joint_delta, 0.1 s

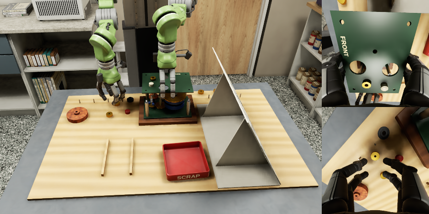R joints 1 -15 66 52 47 -129 1, 498 -202 60, -1 0 -100, 71 70 0, 35, tips 18 -26 146, 18 26 146, -18 26 146, -18 -26 147. L joints -21 10 66 28 49 -132 -116, 554 18 139, -1 0 -100, 100 -10 -1, 126, tips 19 74 145, 18 -76 144, -18 -76 144, -18 73 145. Torso joints 795. Base. Camera 1405 -113 698, -78 10 -61, 14 99 -2

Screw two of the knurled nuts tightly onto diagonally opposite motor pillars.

R500499500501500500500501t500500500i500500500m500500500r500500500 L501503494501497504496493t500446503i502564503m502570501r501443503 B500500500
